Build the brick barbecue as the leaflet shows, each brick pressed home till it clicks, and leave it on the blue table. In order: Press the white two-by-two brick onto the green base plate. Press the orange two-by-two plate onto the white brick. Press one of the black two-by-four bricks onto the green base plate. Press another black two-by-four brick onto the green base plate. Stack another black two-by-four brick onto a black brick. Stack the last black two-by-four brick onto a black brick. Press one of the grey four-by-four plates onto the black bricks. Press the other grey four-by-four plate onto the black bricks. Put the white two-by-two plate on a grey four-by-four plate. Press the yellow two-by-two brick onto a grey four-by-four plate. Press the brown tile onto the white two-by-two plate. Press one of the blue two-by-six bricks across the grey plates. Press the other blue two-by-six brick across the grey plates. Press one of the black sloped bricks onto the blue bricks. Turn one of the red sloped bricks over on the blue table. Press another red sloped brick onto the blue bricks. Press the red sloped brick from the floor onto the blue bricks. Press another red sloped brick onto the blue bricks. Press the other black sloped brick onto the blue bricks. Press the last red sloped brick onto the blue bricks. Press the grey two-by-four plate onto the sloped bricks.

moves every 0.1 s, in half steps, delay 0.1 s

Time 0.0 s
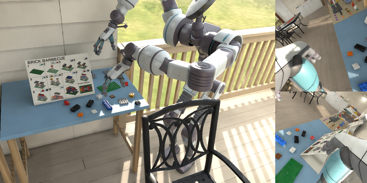C533 R450684661500600501425500434119t521486652i530630654m506630655e527544724 L474696555500600500575500566119t521513652i530370654m506370654e578632492

hold
R500494500 L500494500
R500480500e503484503 L500478500e503484503
R500462500499500501500e503468509 L500460500499500501500e506466506
R500446500e504454507 L500442500e510448507
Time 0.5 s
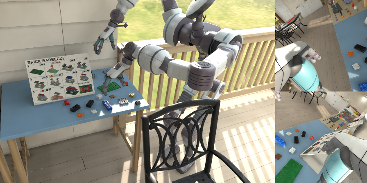C533 R450681661500600500425500434119t521486652i530630654m506630655e528542724 L474693555500600500575500566119t521513652i530370654m506370654e578631492

R501440501499500501500e509446497 L501438501499500501500e511442509
R501440501e510444496 L500438500e511440509
R501448499e503450503 L500446497e511442512
R500452500e498454507 L500452497500500500500e512444513
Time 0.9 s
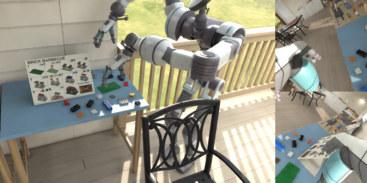C533 R450669661499600499425498434119t521486652i530630654m506630655e530532724 L474680555499600499575502566119t521513652i530370654m506370654e580619494

R499456501e496456510 L500454500e514444514
R499454501e496456510 L500454503e515444516
R501456501e494456508 L501456501e515444519
R501456499e494456506 L500458500e517444520
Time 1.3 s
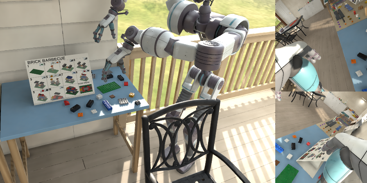C533 R450659661499600499425498434119t521486652i530630654m506630655e530522726 L474670555499600499575502566119t521513652i530370654m506370654e583608497

R501466499e489460503 L500470500e518450522
R499482499501500499500e479468498 L500488500501500499500e518462524
R499500499503500497500e479486498 L500508500503500497500
R497508500e486498497 L500514500
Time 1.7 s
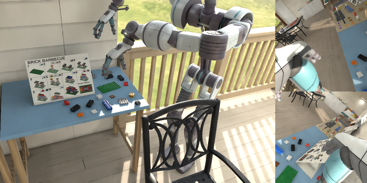C533 R450653661499600500425499434119t521486652i530630654m506630655e528514727 L474665555500600499575501566119t521513652i530370654m506370654e586597502

Re496504496 L500514500
hold
hold
hold
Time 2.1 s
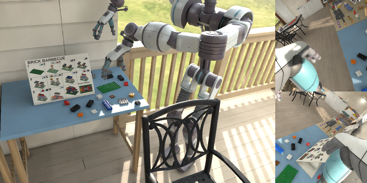C533 R449655660500600501425500434119t521486652i530630654m506630655e526514726 L474667555500600500575500566119t521513652i530370654m506370654e586598502

B500501508
B500503523
B500505542
B500506556
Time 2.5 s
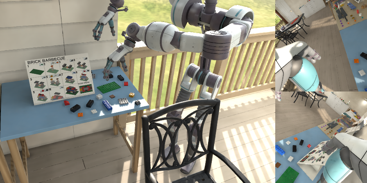C533 R449655654500600500428500431119t521486652i530630654m506630655e524514723 L478667550500600500572500569119t521513652i530370654m506370654e590598501

B500507564
B500508565
B500507558
B500505544
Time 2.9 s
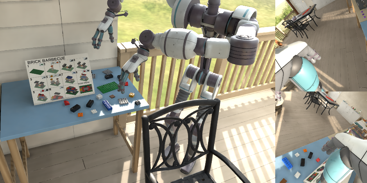C533 R453654620500600501441501419119t521486652i530630654m506630655e514514703 L499667522500600500559500581119t521513652i530370654m506370654e617598496

B500503525
R497502506
hold
hold
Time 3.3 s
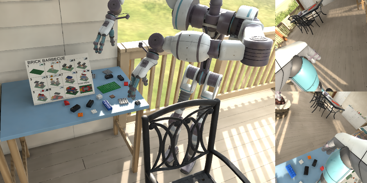C533 R456654608500600501446501416119t521486652i530630654m506630655e510514692 L508667514500600500554500584119t521513652i530370654m506370654e631598494

hold
hold
hold
R501500499
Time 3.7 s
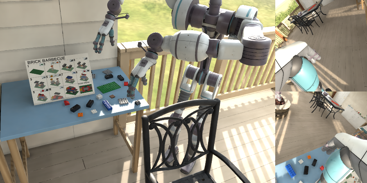C533 R455654609500600501446500416119t521486652i530630654m506630655e510514693 L508667514500600500554500584119t521513652i530370654m506370654e630598495

hold
R499502499
R497504494499498501500 L499500501
R499506490497498503500
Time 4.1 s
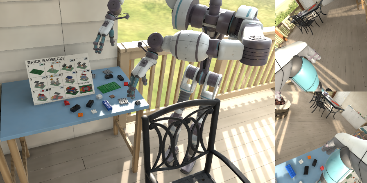C533 R455655609500600500446500416119t521486652i530630654m506630655e510514692 L508666514500600500554500584119t521513652i530370654m506370654e630598494

R499506487497498503500
R497508486497496503500
R496508484497496506500
R496510482497496506500
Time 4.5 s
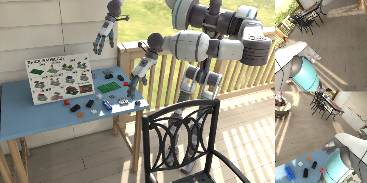C533 R455656606498600499448498414119t521486652i530630654m506630655e507517694 L508667514500600500554500584119t521513652i530370654m506370654e630598495

R498510477494496506500
R498512474494494506500
R498512474494494508500e468540528
R496512473494496508500e467544529
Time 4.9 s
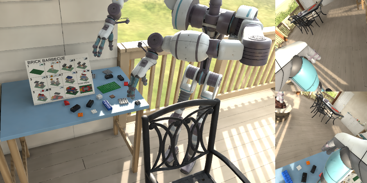C533 R454658601494600495452493413119t521486652i530630654m506630655e502522697 L508667514500600500554500584119t521513652i530370654m506370654e630598495

R496510470493496507500e465548530
R495512469494496508500e464550529
R495510469493496510500e464554529
R496512467493496510500e463560530
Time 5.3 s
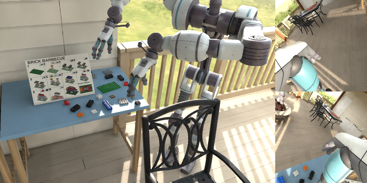C533 R453661595488599491455487412119t521486652i530630654m506630655e496531702 L508667514500600500554500584119t521513652i530370654m506370654e630598495

R495508466491496511500e464564532
R495508466491498511500e463568530
R494506467491498511500e464572532
R494504467494498511500e464578532
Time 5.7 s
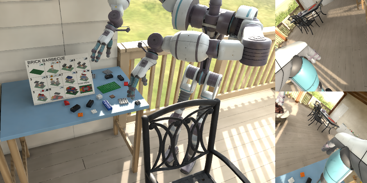C533 R452663588481597486458479412119t521486652i530630654m506630655e488543707 L508667514500600500554500584119t521513652i530370654m506370654e630598494

R493508470494500511500e465582530
R493506470493502510500e467586529
R492502472493502510500e471586531
R489500474494502511500e473592526
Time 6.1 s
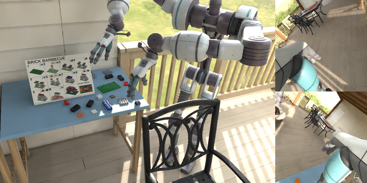C533 R450664581474595482459472413119t521486652i530630654m506630655e481558712 L508667514500600500554500584119t521513652i530370654m506370654e630598494

R490504479496504510500e474598525
R490502479494506508500e477602522
R490502481496506507500e481600521
R489504486496506507500e485602520
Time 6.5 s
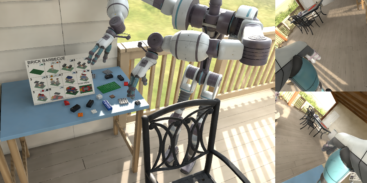C533 R448664576468592480458467415119t521486652i530630654m506630655e476577717 L508666514500600500554500584119t521513652i530370654m506370654e630597495

R487506490496506504500e490604515
R486504491497506503500e493604515
R486506494497508503500e497606511
R487510498497508500500e498608507
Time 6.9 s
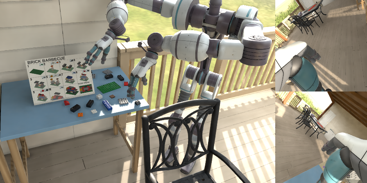C533 R445665574465591479456464418119t521486652i530630654m506630655e474597720 L508666514500600500554500584119t521513652i530370654m506370654e630597495

R487510501499508499500e505604509
R486510505500508500500e510606504
R488518511501510499500e513606502
R487518512501510496500e517602500
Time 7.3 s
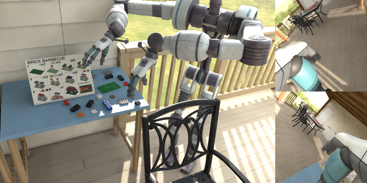C533 R442668575464592481450464421119t521486652i530630654m506630655e475618722 L508667514500600500554500584119t521513652i530370654m506370654e630597495

R488516514501508496500e523600500
R490522518503508494500e526600498
R491526522503508494500e528596498
R491526522504508493500e528590492
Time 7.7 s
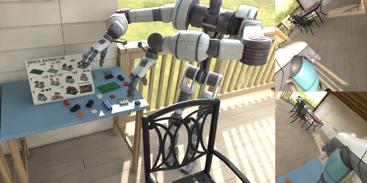C533 R440672579467593484444468424119t521486652i530630654m506630655e479639722 L508667514500600500554500584119t521513652i530370654m506370654e630597495

R494528525506508492500e531588492
R497530525506508492500e534584492
R498532527504506490500e538580491
R501532527504506490500e538576488
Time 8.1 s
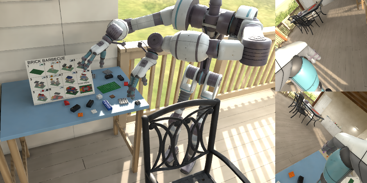C533 R439678584472595489438473426119t521486652i530630654m506630655e485657721 L508667514500600500554500584119t521513652i530370654m506370654e630598494

R502534528504506490500e538572488
R505538528507504490500e538568488
R504534527506504489500e538562485
R505532526504504490500e538558485
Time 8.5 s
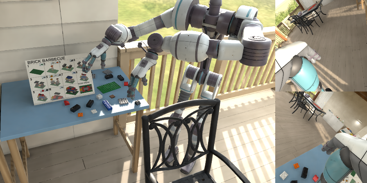C533 R440685590479598493435481427119t521486652i530630654m506630655e494672719 L508667514500600500554500584119t521513652i530370654m506370654e630598494

R508536526506502489500e538556485
R509536527506502489500e537552487
R509528524504502490500e536544485
R511532523504502490500e536542488
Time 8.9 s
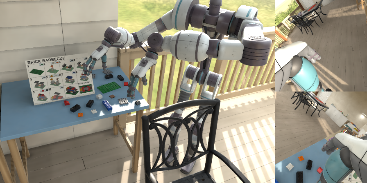C533 R442692595487599496432488428119t521486652i530630654m506630655e502684716 L508666514500600500554500584119t521513652i530370654m506370654e630598494

R511528520503500492500e533538488
R511528520503500492500e530534488
R511524517503500492500e527530488
R510522516504500493500e524526488
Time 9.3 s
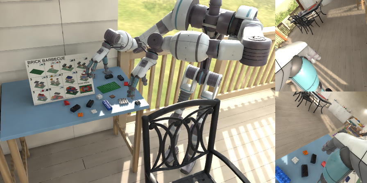C533 R445698600493600498431494428119t521486652i530630654m506630655e509692714 L508667514500600500554500584119t521513652i530370654m506370654e630598494

R510520513503500494500e523522489
R511518512503500494500e520518492
R508514509503500494500e516514493
R505512509501500496500e511512495
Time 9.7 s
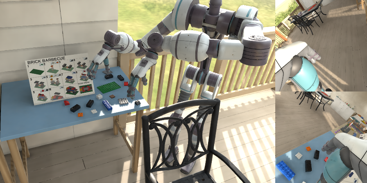C533 R447702603498600499431498427119t521486652i530630654m506630655e514697712 L508666514500600500554500584119t521513652i530370654m506370654e630598495

R504510507e510510496
R504508504500500497500e507508499
Re503502497
hold
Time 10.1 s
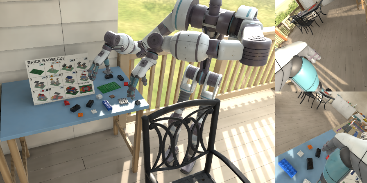C533 R448703604500600500431500428119t521486652i530630654m506630655e517699711 L508666514500600500554500584119t521513652i530370654m506370654e630598494

hold
hold
hold
hold
hold
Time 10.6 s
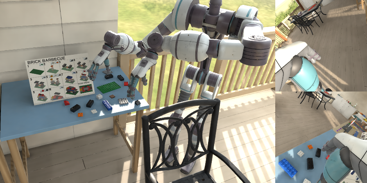C533 R448703604500600500431500428119t521486652i530630654m506630655e517699711 L508667514500600500554500584119t521513652i530370654m506370654e630598495

R499500501
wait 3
Rm500499500
Ri498500500m500485501
Ri495500500m500447484
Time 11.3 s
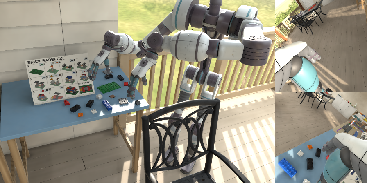C533 R448703604500600500431500427119t521486652i530630654m506630654e517699711 L508667514500600500554500584119t521513652i530370654m506370654e630597495

Ri493500499m502431455
Ri494500499m503449447
Rm502479462
hold
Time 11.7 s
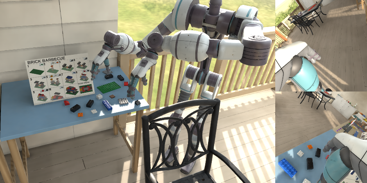C533 R448703604500600500431500428087t521486652i523629653m508559613e517699711 L508667514500600500554500584119t521513652i530370654m506370654e630597495

Rm500498492
Rm500500494
Ri500495501
R497526506500502500500t500504501i500489502
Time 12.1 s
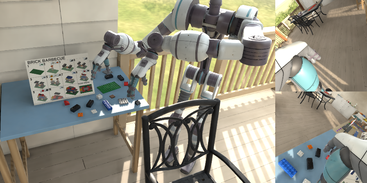C533 R448703604500600500431500427085t521486652i522629653m508554594e517699711 L508667514500600500554500584119t521513652i530370654m506370654e630597495

R493560510499504501500t500507502i500487502
R488594514499506501500t500510501i500488501
R486606517497508503500t500511500i500489500
R484614518497508503500t500510500i500489500
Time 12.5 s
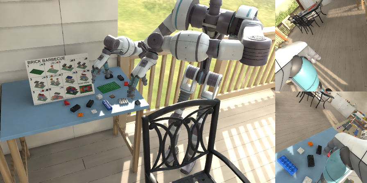C533 R446714605500600499429499429071t522493654i522615655m508554593e522702713 L508667514500600500554500584119t521513652i530370654m506370654e630598495

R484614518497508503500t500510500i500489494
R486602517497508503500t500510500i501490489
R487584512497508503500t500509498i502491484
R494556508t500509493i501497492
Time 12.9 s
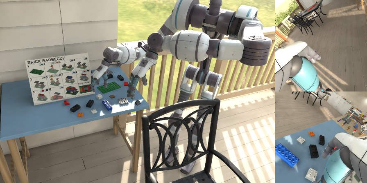C533 R443736609499600498426498433049t522507654i522599649m508554593e533707714 L508667514500600500554500584119t521513652i530370654m506370654e630598495

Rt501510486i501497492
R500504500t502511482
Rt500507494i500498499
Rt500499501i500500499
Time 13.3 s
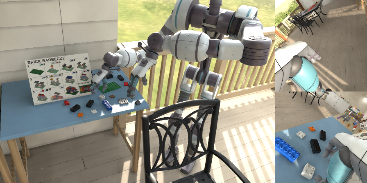C533 R443743610498600497424496435032t523521640i524593636m508554593e536708714 L508666514500600500554500584119t521513652i530370654m506370654e630597495

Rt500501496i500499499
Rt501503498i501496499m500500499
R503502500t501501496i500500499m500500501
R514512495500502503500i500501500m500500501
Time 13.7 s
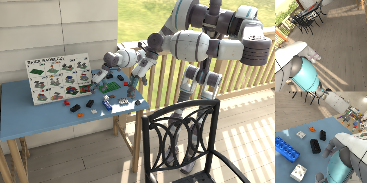C533 R443743610498600497424496435028t523524636i525591635m508554592e536708714 L508667514500600500554500584119t521513652i530370654m506370654e630597495

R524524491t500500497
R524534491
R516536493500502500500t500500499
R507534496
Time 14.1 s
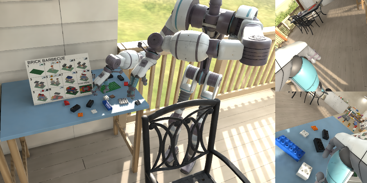C533 R446747609497600497424495435028t524524633i525592635m508554593e541711713 L508667514500600500554500584119t521513652i530370654m506370654e630598495

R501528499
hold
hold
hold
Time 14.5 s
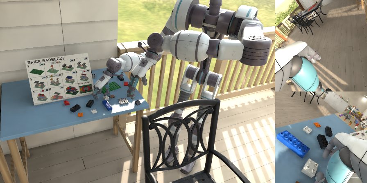C533 R447753608497600497423496436028t524524633i525592635m508554593e543712712 L508667514500600500554500584119t521513652i530370654m506370654e630598495

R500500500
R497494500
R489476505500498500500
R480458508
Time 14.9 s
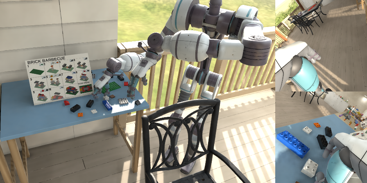C533 R447752608497600497423496436028t524524633i525592635m508554593e543712712 L508667514500600500554500584119t521513652i530370654m506370654e630598495

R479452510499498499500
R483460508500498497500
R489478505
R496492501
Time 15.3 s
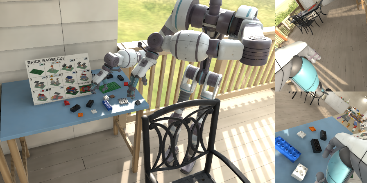C533 R443743610498600497424496435028t524524633i525592635m508554593e537709714 L508667514500600500554500584119t521513652i530370654m506370654e630597495

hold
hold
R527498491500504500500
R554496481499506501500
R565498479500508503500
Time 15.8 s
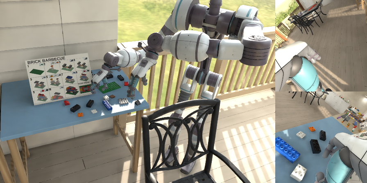C533 R444743609498600497424496435028t524524633i525592635m508554593e537709714 L508667514500600500554500584119t521513652i530370654m506370654e630597495

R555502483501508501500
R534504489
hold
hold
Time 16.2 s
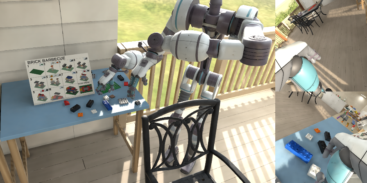C533 R455743606496600497421495439028t524524633i525592635m508554593e546713712 L508666514500600500554500584119t521513652i530370654m506370654e630597495

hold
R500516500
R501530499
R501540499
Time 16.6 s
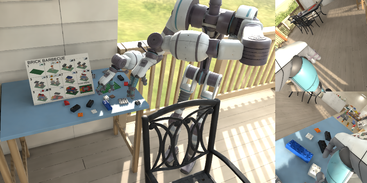C533 R455744606497600497421496439028t524524633i525592635m508554593e546713712 L508667514500600500554500584119t521513652i530370654m506370654e630597495

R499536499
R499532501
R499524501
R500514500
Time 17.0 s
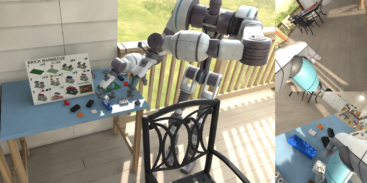C533 R455751606497600497421496439028t524524633i525592635m508554593e548714711 L508667514500600500554500584119t521513652i530370654m506370654e630597495

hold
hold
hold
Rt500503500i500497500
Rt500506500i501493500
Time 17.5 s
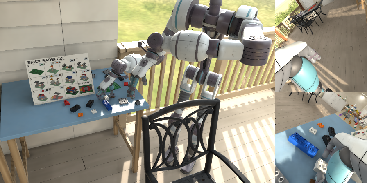C533 R455753606497600497421496439028t524524633i525592635m508554593e549714711 L508667514500600500554500584119t521513652i530370654m506370654e630597495

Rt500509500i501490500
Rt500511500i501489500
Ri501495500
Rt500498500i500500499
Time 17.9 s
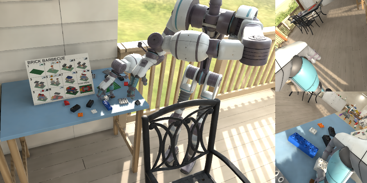C533 R455753606497600497421496439015t524533633i526582635m508554593e549714711 L508667514500600500554500584119t521513652i530370654m506370654e630597495

R500500500t501499498i501495497m500500498
Rt501504496i502489495m500499496
Rt501510496i502487495
Rm501500496
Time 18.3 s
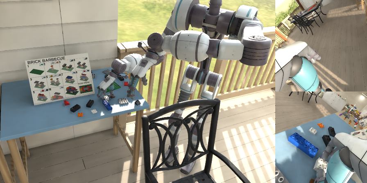C533 R455753606497600497421496439014t525532632i526580634m508554591e549714711 L508667514500600500554500584119t521513652i530370654m506370654e630598495

R500498500t500513495i502486495m501500496
R500494500t501513495i503485495m500500496
R500486500m500500496e500502494
R500474500m500500496
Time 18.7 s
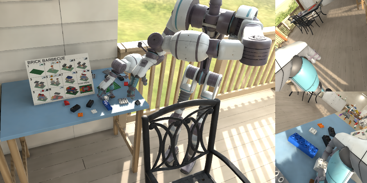C533 R455753606497600497421496439012t524534633i526580635m509554586e549714711 L508667514500600500554500584119t521513652i530370654m506370654e630597495

R500468500
R500466500m500500496
R500474500
R500486500
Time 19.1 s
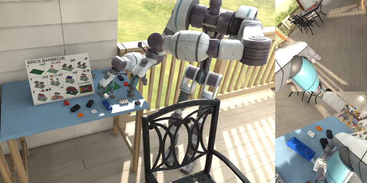C533 R455747606497600497421496439012t525534633i527580636m509554581e548714711 L508667514500600500554500584119t521513652i530370654m506370654e630597495

Rm500502499
hold
hold
R501494533500502500500
R503490567
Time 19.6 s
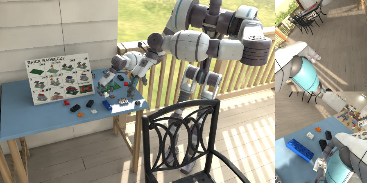C533 R455745606497600497421496439013t525534633i527580636m509556579e547714711 L508667514500600500554500584119t521513652i530370654m506370654e630597495

R504488593500504500500
R505490601
R505496603500504500500
R505506603501504499500
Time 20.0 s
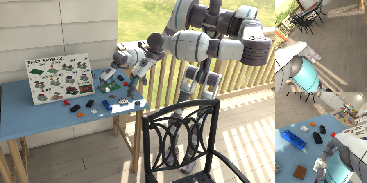C533 R456743622496600497420495441013t525534633i527580636m509556579e553709723 L508667514500600500554500584119t521513652i530370654m506370654e630597495

R502514598
R503520586501502499500
R502528557
R502534526500502500500
